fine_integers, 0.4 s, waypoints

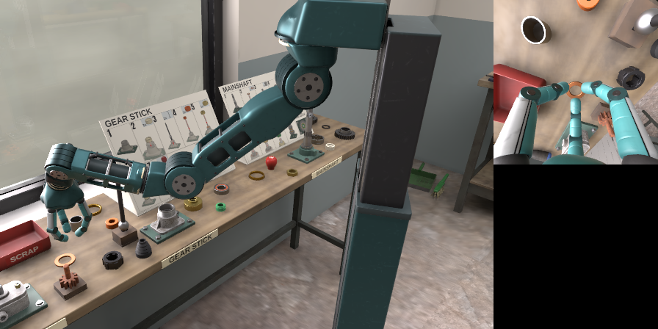R 626 138 68, 0 0 -100, -80 60 0, 23, tips 0 -21 152, 17 10 152, -17 10 152. Base. Camera -14 905 739, 20 -86 -46, -97 -24 2
62606,13830,6846,14119,-28060,58,2347,0,-2109,15218,1679,969,15229,-1700,982,15199,0,0,0

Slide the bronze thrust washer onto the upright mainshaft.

62931,17339,4106,13198,-28460,56,6414,0,-4070,15220,3491,2065,15224,-3498,1969,15196,0,0,-4
